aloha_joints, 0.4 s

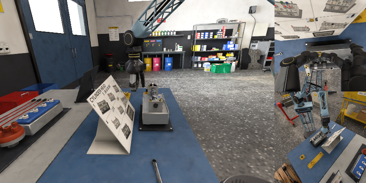R joints -52 59 -41 83 43 55 61, 755 350 204, 1 0 -100, 46 -89 1, 6, tips 0 -17 158, 30 100 174, 0 12 160, -30 100 174. Torso joints 708. Base. Camera 256 944 465, 60 -73 -33, -78 -62 -3
[-0.903, 1.025, -0.721, 1.447, 0.754, 0.955, 1.070, 0.04, 0.000, -0.017, 0.158, 0.030, 0.100, 0.174, 0.000, 0.012, 0.160, -0.030, 0.100, 0.174, 0.708, 0.000, 0.000, 0.000]

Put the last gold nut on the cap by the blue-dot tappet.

[-0.825, 0.968, -0.613, 1.489, 0.650, 0.888, 0.626, 0.00, 0.000, -0.014, 0.156, 0.030, 0.100, 0.174, 0.000, 0.007, 0.157, -0.030, 0.100, 0.174, 0.708, 0.000, 0.000, 0.000]
